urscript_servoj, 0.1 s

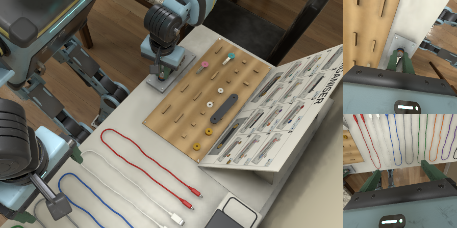R joints 146 65 -82 110 -68 114 -130, 425 -345 272, 0 1 -100, 0 -100 -1, 110. L joints 118 32 -92 129 85 -88 14, 363 91 31, -1 0 -100, -99 -11 1, 15. Torso joints 343. Base. Camera 660 -363 813, -23 40 -89, 84 53 2
servoj([2.5496, 1.1296, -1.4339, 1.9113, -1.1918, 1.9852, -2.2653]) # right
rq_move(0) # right
servoj([2.0580, 0.5508, -1.6141, 2.2473, 1.4876, -1.5396, 0.2379]) # left
rq_move(220) # left
set_torso([0.343])
set_base([0.000, 0.000, 0.0000])

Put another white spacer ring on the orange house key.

rq_move(233) # left
